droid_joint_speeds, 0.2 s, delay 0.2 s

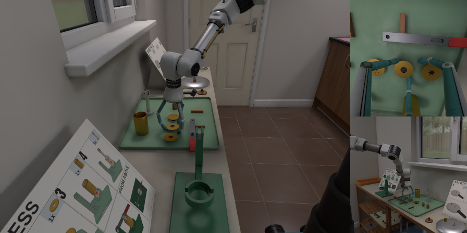R joints 74 49 -113 90 73 -57 -10, 557 -342 17, 2 -5 -100, 50 87 -3, 62, tips 0 -38 199, 31 18 199, -32 20 199. Torso joints 515. Base. Camera 535 448 525, 2 -87 -50, -100 0 -4

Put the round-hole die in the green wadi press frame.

[0.09, 0.08, 0.04, 0.14, 0.03, -0.12, 0.01, 0.74, 0.000, 0.000, 0.000, -0.014, -0.010, -0.004, 0.000, 0.000, 0.000, 0.000, 0.000, 0.000, 0.00]
